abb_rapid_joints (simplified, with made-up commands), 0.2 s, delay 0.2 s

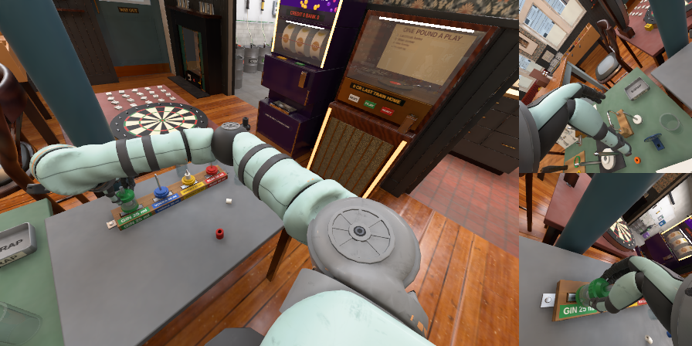R joints 84 39 -70 88 95 -129 156, 583 -143 91, 0 -1 -100, 67 -74 1, 33, tips 13 16 105, 18 61 105, 3 61 106. L joints 97 75 -61 113 109 -101 93, 516 206 284, 0 0 -100, -100 0 0, 81, tips 13 10 103, 18 -89 104, 3 -90 105. Torso joints 234. Base. Head -52 37. Camera 119 -68 516, 40 -63 -66, -78 -61 11
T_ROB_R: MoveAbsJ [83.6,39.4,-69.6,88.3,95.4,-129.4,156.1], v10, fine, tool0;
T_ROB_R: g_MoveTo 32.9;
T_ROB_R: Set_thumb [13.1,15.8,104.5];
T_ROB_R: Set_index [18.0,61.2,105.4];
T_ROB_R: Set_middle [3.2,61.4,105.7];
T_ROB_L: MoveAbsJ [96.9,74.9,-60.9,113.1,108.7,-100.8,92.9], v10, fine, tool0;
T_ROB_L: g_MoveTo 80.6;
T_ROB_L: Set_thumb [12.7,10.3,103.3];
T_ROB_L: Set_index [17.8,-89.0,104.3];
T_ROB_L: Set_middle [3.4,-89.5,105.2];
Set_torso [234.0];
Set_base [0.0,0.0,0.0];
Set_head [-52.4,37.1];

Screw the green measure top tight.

T_ROB_R: MoveAbsJ [83.2,39.7,-69.2,88.9,94.4,-128.6,154.3], v20, fine, tool0;
T_ROB_R: g_MoveTo 33.6;
T_ROB_R: Set_thumb [13.0,14.2,104.6];
T_ROB_R: Set_index [17.3,61.8,105.5];
T_ROB_R: Set_middle [2.6,62.1,105.3];
